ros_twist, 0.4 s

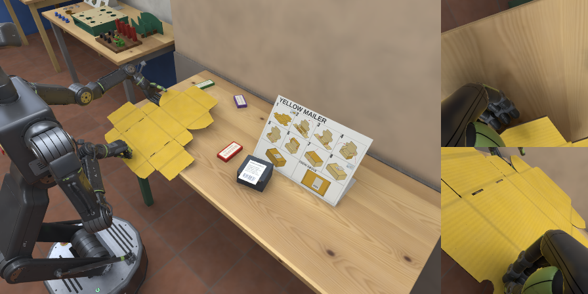R 325 -8 787, 30 3 -95, 95 11 30, 0, tips 15 43 123, 21 51 125, 4 49 124, -12 51 122, -28 53 110. L 709 158 869, 41 -90 -14, -14 -22 97, 50, tips 15 -15 124, 21 -80 125, 4 -80 125, -12 -80 122, -27 -83 109. Base. Camera -73 -1050 1808, 51 51 -69, 71 -71 0

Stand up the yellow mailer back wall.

right_twist: {linear: {x: 0.000, y: -0.001, z: 0.000}, angular: {x: 0.00, y: 0.00, z: 0.00}}
right_gripper: {position: 0.000}
right_thumb: {thumb_x: 0.000, thumb_y: 0.003, thumb_z: 0.002}
right_index: {index_x: 0.000, index_y: -0.003, index_z: 0.000}
right_middle: {middle_x: 0.000, middle_y: 0.000, middle_z: 0.000}
right_ring: {ring_x: 0.000, ring_y: 0.000, ring_z: 0.000}
right_little: {little_x: 0.000, little_y: 0.000, little_z: 0.000}
left_twist: {linear: {x: 0.017, y: -0.075, z: -0.003}, angular: {x: 0.00, y: 0.00, z: 0.00}}
left_gripper: {position: 0.041}
left_thumb: {thumb_x: 0.000, thumb_y: -0.004, thumb_z: 0.000}
left_index: {index_x: 0.000, index_y: 0.003, index_z: 0.000}
left_middle: {middle_x: 0.000, middle_y: 0.002, middle_z: 0.000}
left_ring: {ring_x: 0.000, ring_y: 0.000, ring_z: 0.000}
left_little: {little_x: 0.000, little_y: 0.008, little_z: -0.001}
cmd_vel: {linear: {x: 0.000, y: 0.000}, angular: {z: 0.000}}
